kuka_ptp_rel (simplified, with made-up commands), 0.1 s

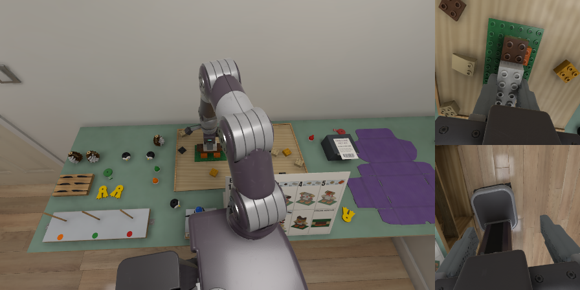R joints -5 -5 41 121 0 24 5, 306 -169 238, 0 0 -100, 0 -100 0, 94. L joints 99 42 33 85 0 19 -106, -3 580 91, 0 2 -100, -12 -99 -2, 31. Torso joints 806. Base. Head 81 57. Camera -49 67 869, 9 54 -84, 99 -16 0

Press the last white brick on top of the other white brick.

R: PTP_REL {A1 0.13, A2 0.00, A3 0.00, A4 0.00, A5 0.08, A6 -0.01, A7 -0.20}
L: PTP_REL {A1 0.00, A2 -0.88, A3 -0.08, A4 0.59, A5 -0.02, A6 0.34, A7 0.02}
L: GRIP(20.6)
